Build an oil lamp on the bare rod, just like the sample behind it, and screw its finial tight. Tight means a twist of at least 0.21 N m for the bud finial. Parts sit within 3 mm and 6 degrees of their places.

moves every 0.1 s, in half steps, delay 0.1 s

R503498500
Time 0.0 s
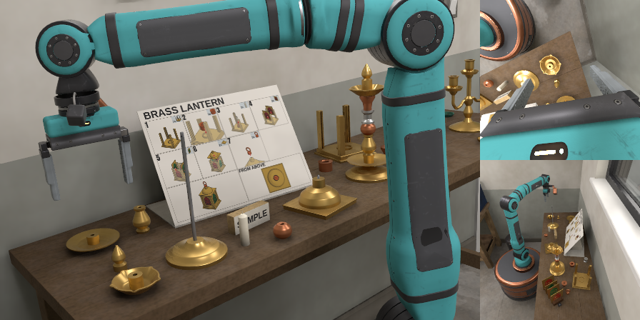C518 R434574462500600500410500455110

R500504507502500501500
R495514521
R485528541509502504500
R477544563519504508460
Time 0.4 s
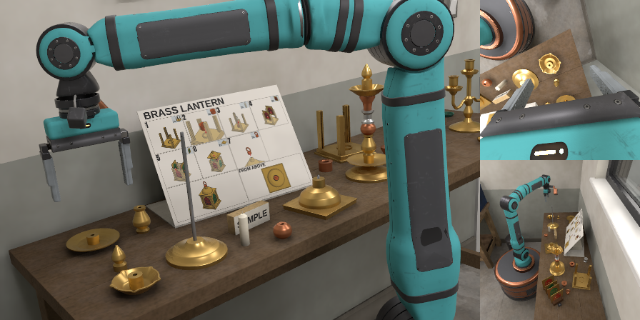C518 R434575463500600500411500455110

R472554581530506514460
R468562593536506518460
R465562598540506519463
R464564599540506519500
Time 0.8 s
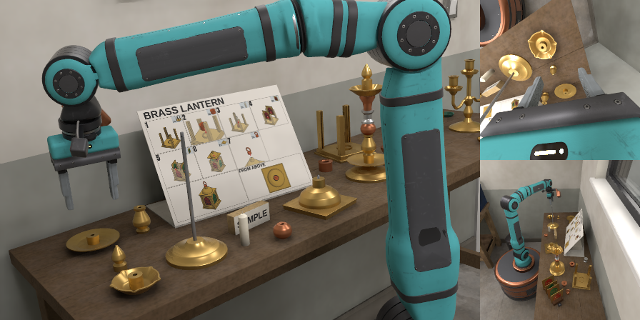C518 R429585476493599515409500458069

R464564599542508517500
R466564599542508517500
R466562599543508519500
R466562599543506519500
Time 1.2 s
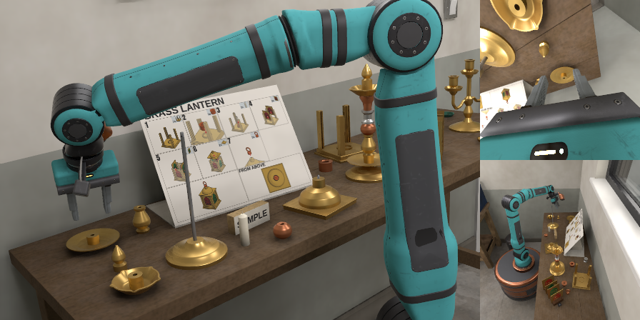C518 R422597494485591539407500463050

R466560599544506517500
R467560597543506516500
R469558591540506513500
R472554583533506512500
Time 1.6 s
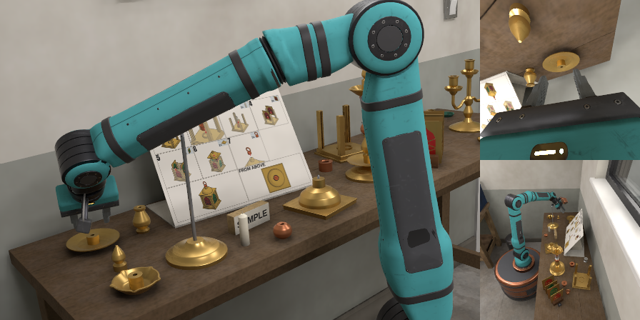C518 R414610515478573564406500467050

R478546568523504509500
R484534550514502505500
R492520529
hold
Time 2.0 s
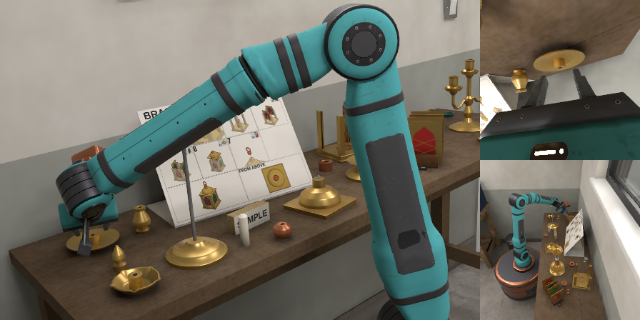C518 R410618526476563574405500469050

R502500504
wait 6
R504496498
R504494498
hold
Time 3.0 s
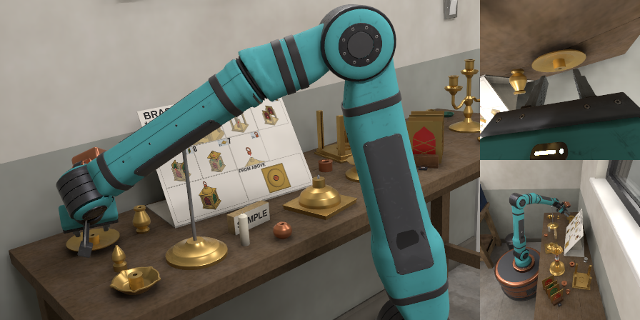C518 R410619527476563574405500469050

hold
hold
R498510513
R493522527
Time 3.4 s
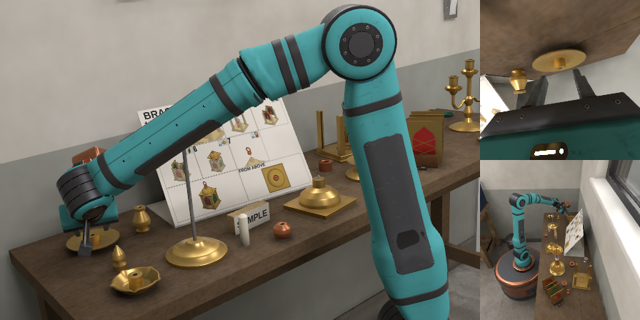C518 R410619527476563574405500469050

R490532537
R490532537
R493526530
R497518522
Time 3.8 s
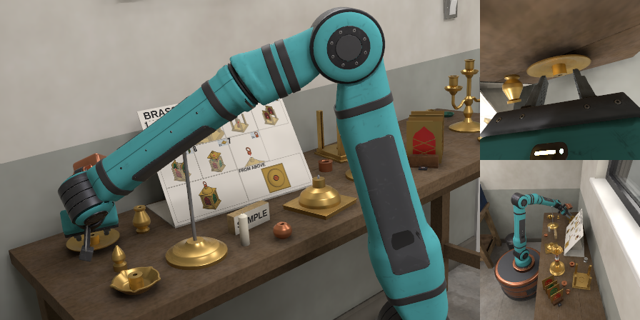C518 R408624534476563574405500469050

R497508510
hold
hold
R503498500500500500460
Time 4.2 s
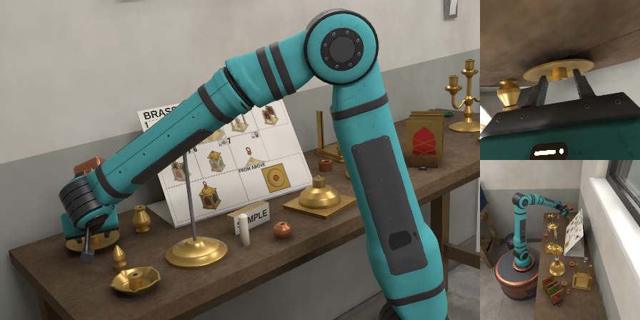C518 R407626536476563574405500469050

R503498500500500500460
R503498500500500500460
R503496500500500500490
R503496500499500502490
R503496500499500502490
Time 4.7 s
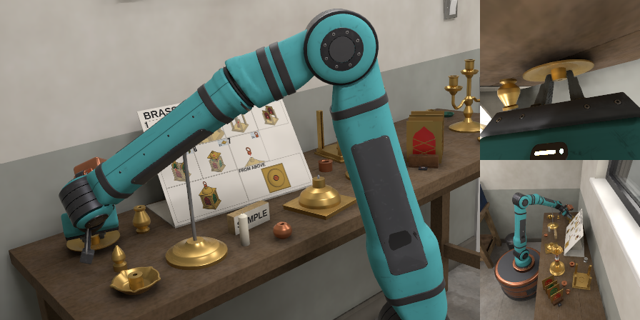C518 R407626536476563574405501469027

hold
hold
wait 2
R505478493
R508456486
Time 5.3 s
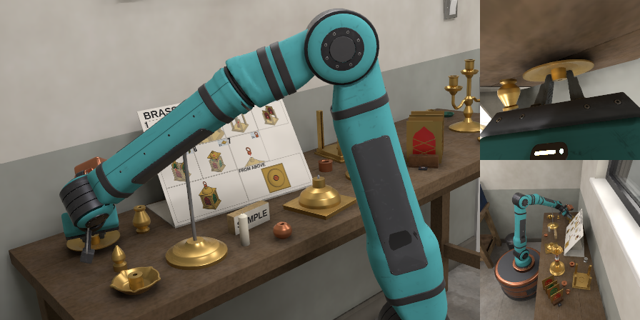C518 R407626536476563574405500469027

R516424474502500501500
R525402469502498501500
R538386468502496501500
R547382472
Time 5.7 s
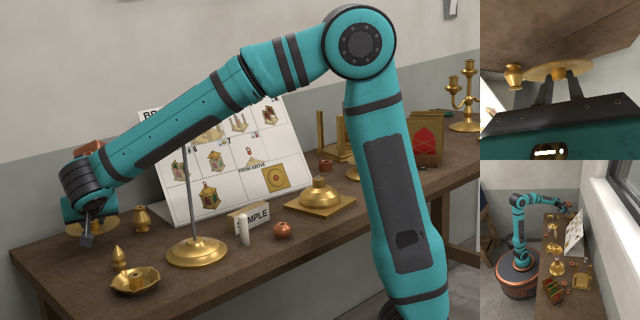C518 R409616532476563574405500469027

R556384476500496500500
R559386476500494500500
R563386476500494500500
R566386476502494501500
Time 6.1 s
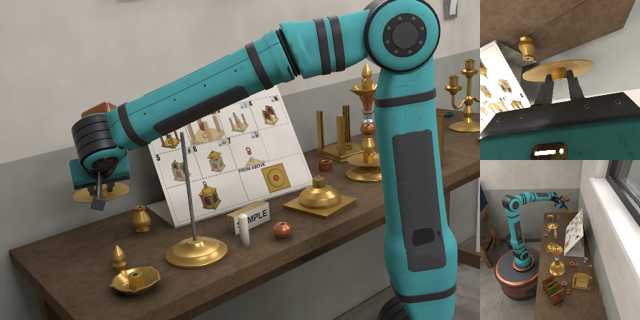C518 R420594527473563573406500465027

R568388477502494501500
R571390477502494501500
R575394477500494500500
R579396475500494500500
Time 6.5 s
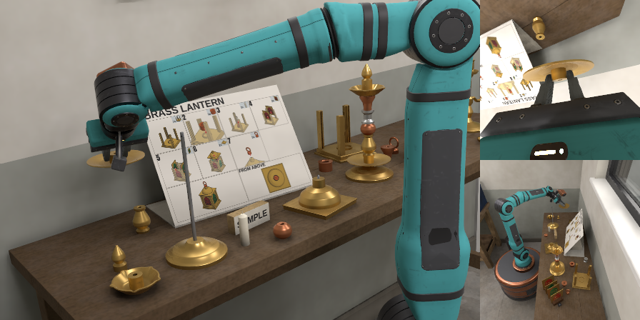C518 R432574523470563572408500462027

R583402473500492500500
R590412471
R596434468500494500500
R602458464
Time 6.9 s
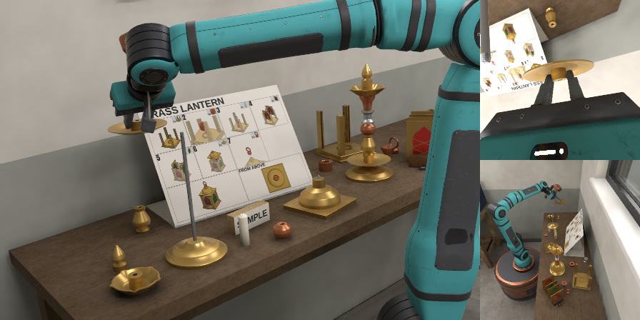C518 R447558518467563570409500458027

R598484462500496500500
R589502465
R567514474500498500500
R544518483
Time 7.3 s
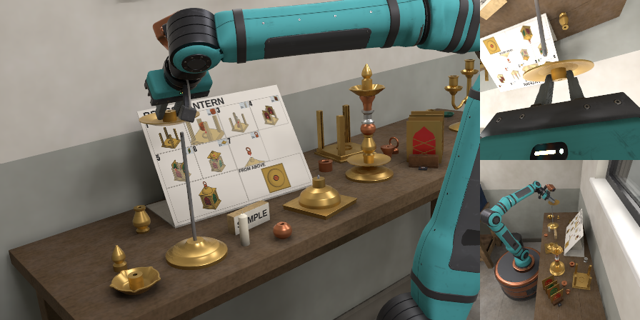C518 R464555512466563570410500456027

R521514491
R507506493
hold
hold
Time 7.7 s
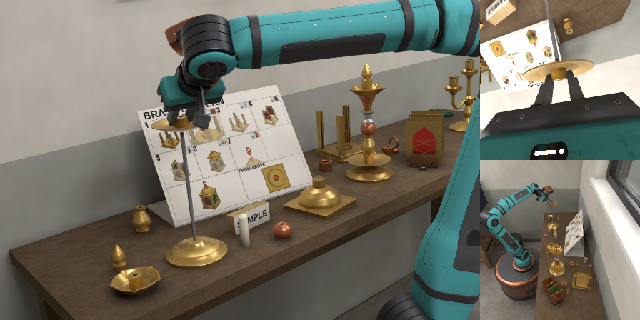C518 R468558511466563569410500456027

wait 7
R501502496502500501508
R501506496
R501510496
R501510498
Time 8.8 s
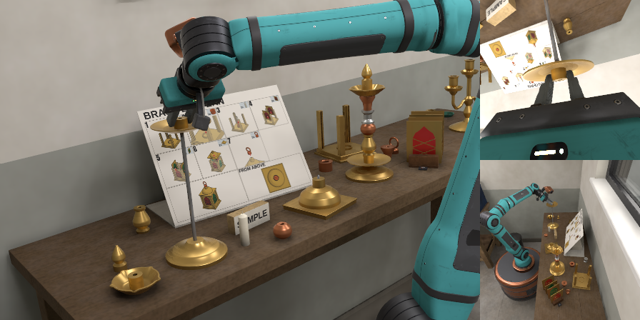C518 R468559511465563570410500456027

R501518498
R501526498
R502536497505500503500
R502540497511500505500
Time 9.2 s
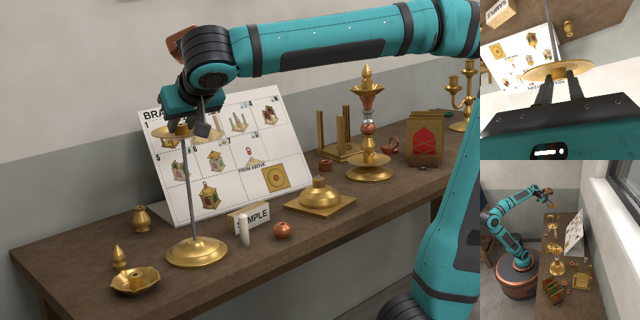C518 R468562511465563570410500456027

R502544497519500508500
R501544498526500511500
R501544498530500514500
R501544498530500514500
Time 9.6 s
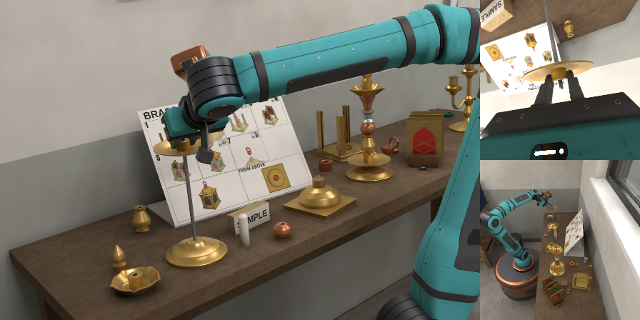C518 R468571511463554576410500456027

R501548498520500510500
R501554498513500507500
R501568498
R501580498
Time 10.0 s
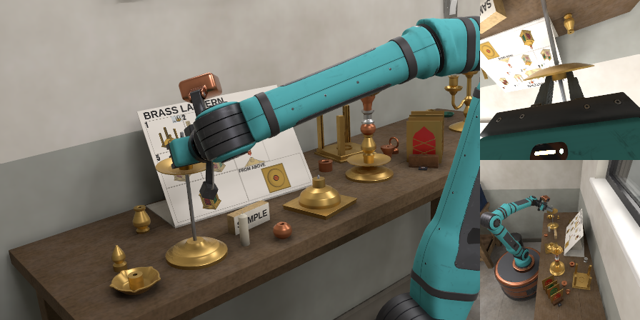C518 R468580511460540582410500456026

R501592498
R501596498
R501596498
R501594498
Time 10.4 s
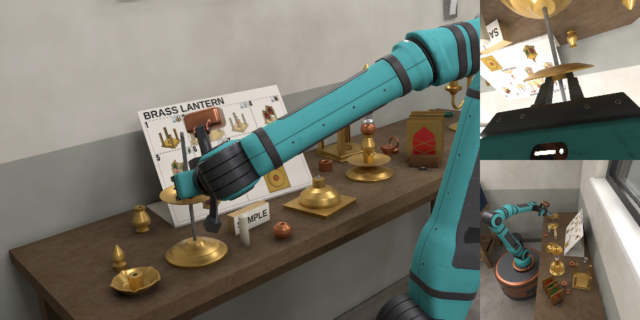C518 R468596511459539583410500456026

R501584498
R503572500
R503552500
R501536498
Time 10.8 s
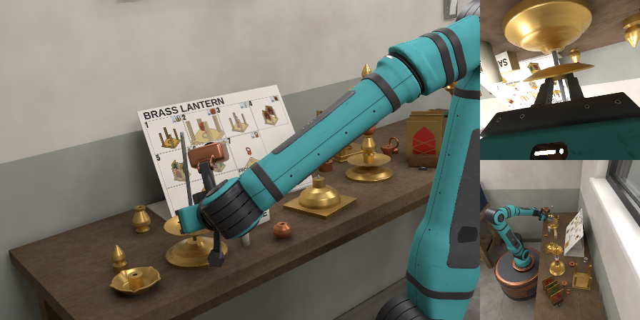C518 R468612511459539583410500456027

R501516498
R501504498
hold
hold
R503500500500500500519
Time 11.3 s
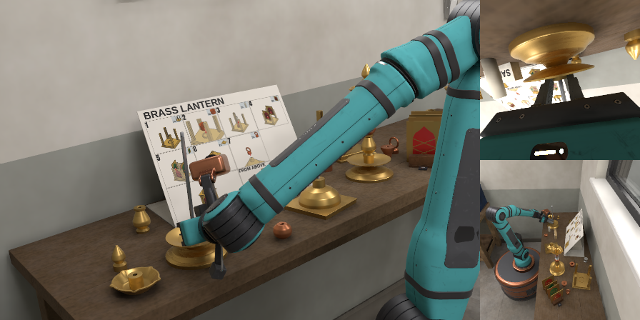C518 R468617511459539583410500456027

hold
hold
R501498498
R503492492
R508482481
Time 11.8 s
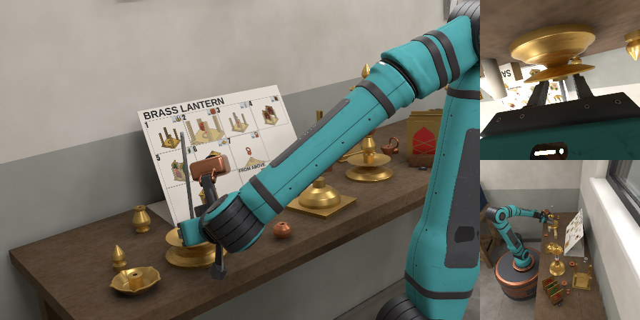C518 R468617511459539583410500456046

R513468468
R514458456500502500500
R500458451500508500520
R478466452498518499500
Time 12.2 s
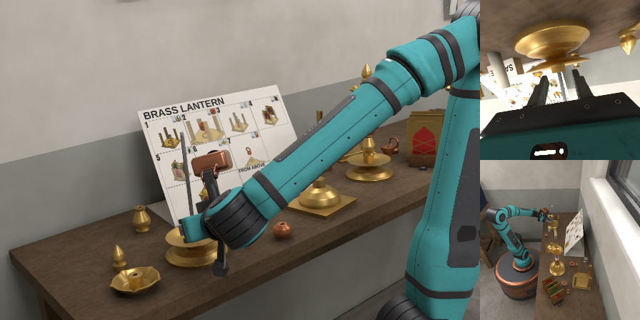C518 R469613506460539583410500456046

R452476461498528499500
R431482476497536498500
R420488499497540498500
R414492524497542500500
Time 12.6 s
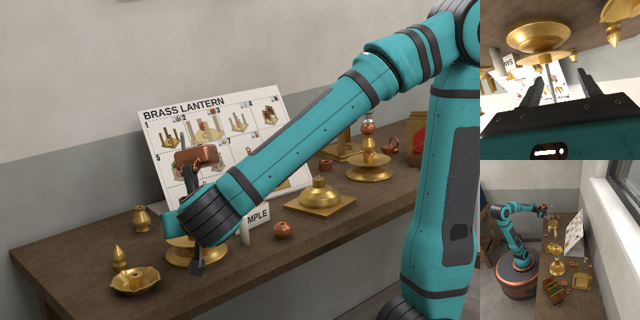C518 R463608499472541587405500470066

R414498552497540500500
R422500572497540500500
R430502588497538500500
R435502594497538500500
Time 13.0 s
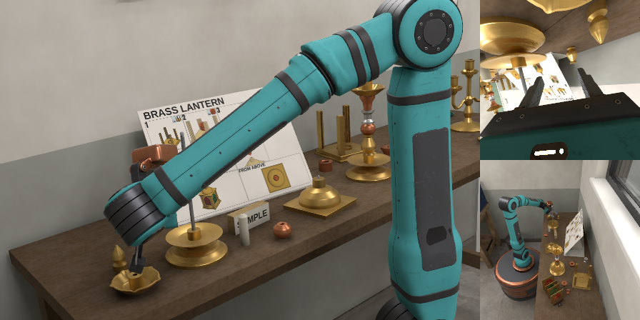C518 R447607507495543590400500495066

R440508597497536500500
R445514598498534499500
R459520596500528500500
R474526587502520501500
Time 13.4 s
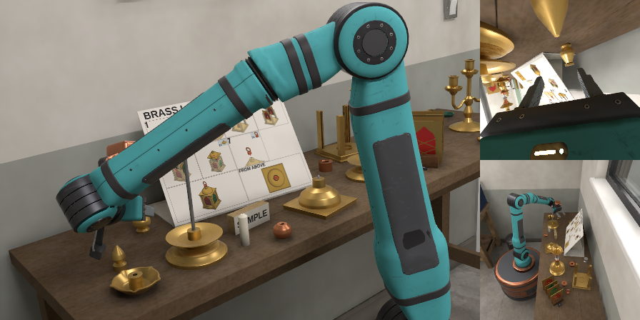C518 R436609522514545588401500515066

R490528572502514501500
R501526550
R505518531
hold
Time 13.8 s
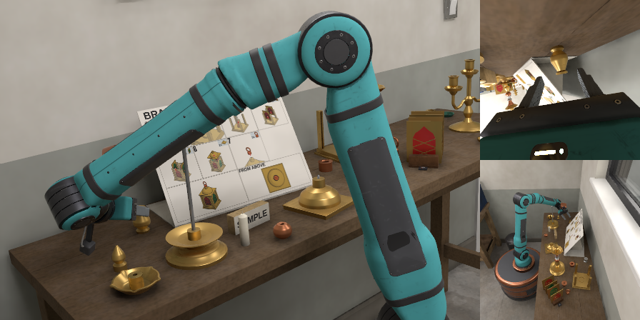C518 R431615538526545585404500529066

hold
hold
hold
hold
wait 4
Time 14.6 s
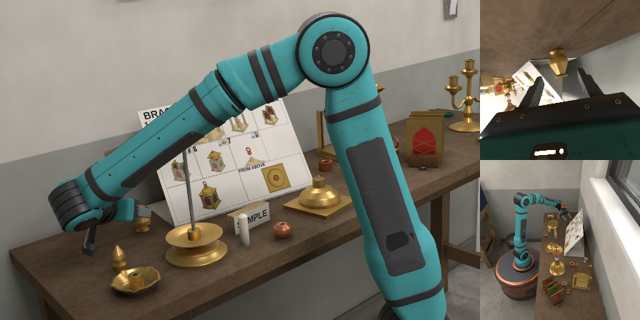C518 R432616540526545586404500528066

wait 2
R506506509
R509516521
R512524531
R511528533
R511526530
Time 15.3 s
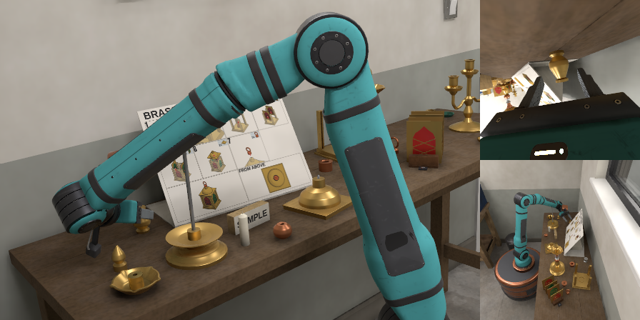C518 R433618542526545586404500529066

R511522525
R509514519
R508508513
R505504506499500502500
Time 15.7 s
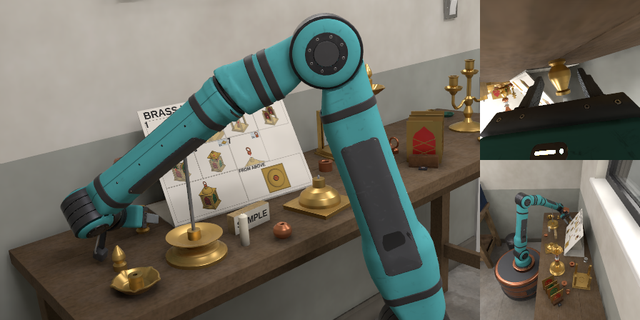C518 R434623547526545586404500528066

hold
hold
hold
R502496501500500500460
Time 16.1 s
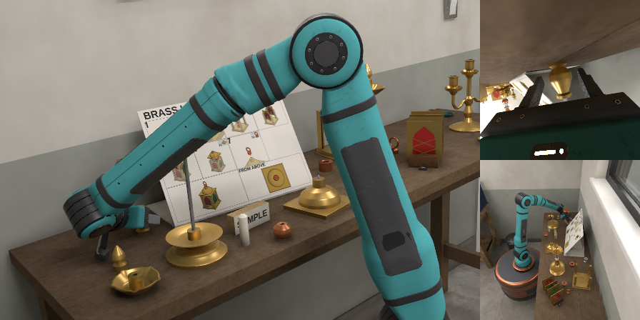C518 R435624548525545585404500528066

R502496501500500500460
R503498500500500500460
R501498498500500500460
hold
